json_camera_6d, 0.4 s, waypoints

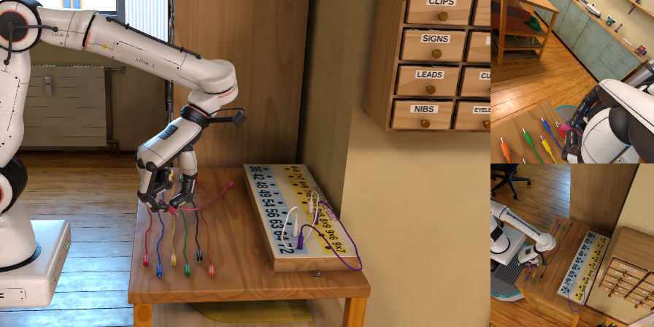R -162 99 1246, -1 95 30, -83 16 -54, 0, tips 24 54 154, 26 78 156, 9 64 89, -15 61 79, -31 59 72. Base. Camera 1438, 5 -94 -35
{"arm": {"position": [-0.162, 0.099, 1.246], "rotation": [0.564, 0.256, -0.785, -0.826, 0.163, -0.540], "gripper": 0.000, "thumb": [0.024, 0.054, 0.154], "index": [0.026, 0.078, 0.156], "middle": [0.009, 0.064, 0.089], "ring": [-0.015, 0.061, 0.079], "little": [-0.031, 0.059, 0.072]}, "base": [0.000, 0.000, 0.000]}

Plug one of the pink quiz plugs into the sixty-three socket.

{"arm": {"position": [-0.123, 0.070, 1.247], "rotation": [0.896, 0.256, -0.364, -0.430, 0.293, -0.854], "gripper": 0.000, "thumb": [0.027, 0.066, 0.148], "index": [0.029, 0.065, 0.149], "middle": [0.009, 0.064, 0.089], "ring": [-0.015, 0.062, 0.079], "little": [-0.030, 0.059, 0.072]}, "base": [0.000, 0.000, 0.000]}
